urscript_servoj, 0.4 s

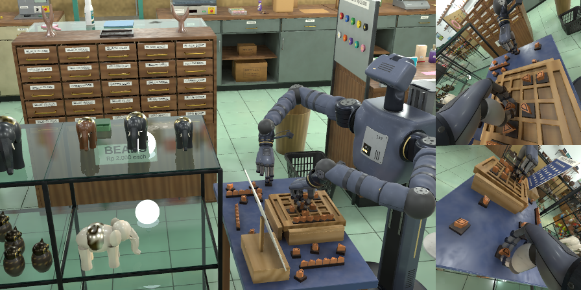R joints 78 86 -92 121 103 -46 -35, 408 -289 810, 0 1 -100, 48 88 1, 13, tips 15 32 124, 24 60 125, 7 60 125, -10 41 66, -22 39 60. L joints 85 43 -86 112 95 -54 -10, 455 40 873, -3 -3 -100, -22 98 -3, 8, tips 15 -35 124, 24 -59 126, 6 -58 125, -10 -42 56, -22 -42 51. Torso joints 576. Camera 1412 1379 1828, -38 -83 -41, -91 42 0
servoj([1.3667, 1.4959, -1.6044, 2.1155, 1.7985, -0.8038, -0.6138]) # right
rq_move(219) # right
set_thumb([0.015, 0.032, 0.124]) # right
set_index([0.024, 0.060, 0.125]) # right
set_middle([0.007, 0.060, 0.125]) # right
set_ring([-0.010, 0.041, 0.066]) # right
set_little([-0.022, 0.039, 0.060]) # right
servoj([1.4831, 0.7464, -1.5004, 1.9601, 1.6618, -0.9465, -0.1764]) # left
rq_move(233) # left
set_thumb([0.015, -0.035, 0.124]) # left
set_index([0.024, -0.059, 0.126]) # left
set_middle([0.006, -0.058, 0.125]) # left
set_ring([-0.010, -0.042, 0.056]) # left
set_little([-0.022, -0.042, 0.051]) # left
set_torso([0.576])

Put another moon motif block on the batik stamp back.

servoj([1.3620, 1.4945, -1.6073, 2.1125, 1.7966, -0.7977, -0.6180]) # right
rq_move(236) # right
set_thumb([0.016, 0.035, 0.123]) # right
set_index([0.023, 0.056, 0.125]) # right
set_middle([0.006, 0.057, 0.124]) # right
set_little([-0.021, 0.040, 0.059]) # right
servoj([1.4643, 0.7451, -1.5088, 1.9584, 1.6431, -0.9322, -0.1804]) # left
rq_move(255) # left
set_thumb([0.016, -0.045, 0.121]) # left
set_index([0.023, -0.054, 0.124]) # left
set_middle([0.006, -0.054, 0.123]) # left
set_ring([-0.011, -0.042, 0.057]) # left
set_little([-0.021, -0.041, 0.051]) # left
